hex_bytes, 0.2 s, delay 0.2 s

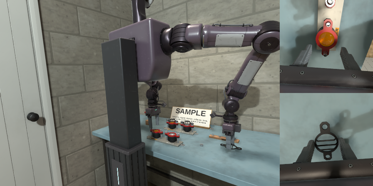R 441 391 796, 0 100 0, 67 0 74, 54. L 72 343 1056, 0 100 0, -66 0 -75, 65. Base. Camera 439, -1 11 99, 100 7 0

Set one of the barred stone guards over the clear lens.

A5179B75D8008008008BA5AA82280380080080069C800800800
